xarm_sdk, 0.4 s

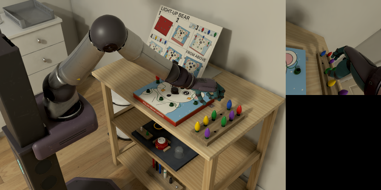R 553 -291 112, 26 -20 -95, 80 -51 33, 44, tips 15 17 124, 23 76 125, 6 76 125, -10 40 66, -21 39 59. Base. Camera -244 -885 876, 48 64 -60, 77 -63 -5
arm.set_servo_cartesian([553.0, -290.6, 112.2, 161.0, 1.5, 56.8])
arm.set_gripper_position(389)
arm.move_thumb(14.5, 17.1, 124.2)
arm.move_index(23.3, 76.2, 125.4)
arm.move_middle(6.2, 75.8, 124.8)
arm.move_ring(-9.8, 40.4, 65.7)
arm.move_little(-21.1, 39.5, 59.1)
base.move(0.0, 0.0, 0.0)

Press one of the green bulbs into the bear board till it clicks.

arm.set_servo_cartesian([546.7, -314.0, 106.3, 160.5, 1.6, 56.4])
arm.set_gripper_position(391)
arm.move_thumb(14.6, 16.4, 124.1)
arm.move_middle(6.2, 76.0, 124.7)
arm.move_ring(-9.9, 40.2, 65.4)
arm.move_little(-21.2, 38.6, 59.8)
base.move(0.0, -0.1, 0.0)
